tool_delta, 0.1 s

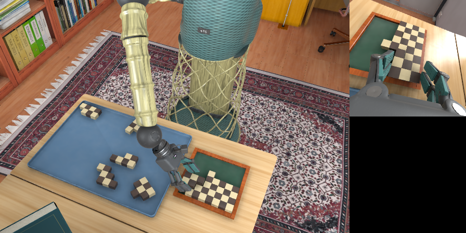R 70 995 600, 61 75 -27, -40 0 -92, 76. Camera 1057, 1 74 67, 100 -2 0

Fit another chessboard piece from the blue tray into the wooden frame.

R498500505500500500490
